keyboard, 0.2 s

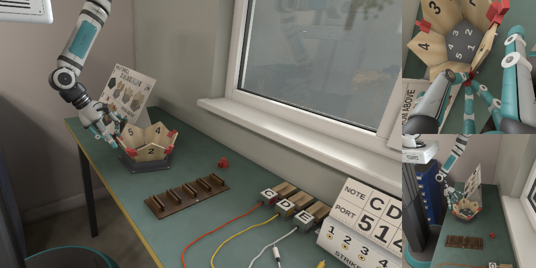R -298 393 836, 54 82 16, -83 55 -3, 6, tips 0 -13 146, 103 -34 138, 3 9 144, -6 9 145, -100 -32 140. Base. Camera 486, 3 40 92, 100 -7 0

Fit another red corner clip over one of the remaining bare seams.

> a2 r5 x6
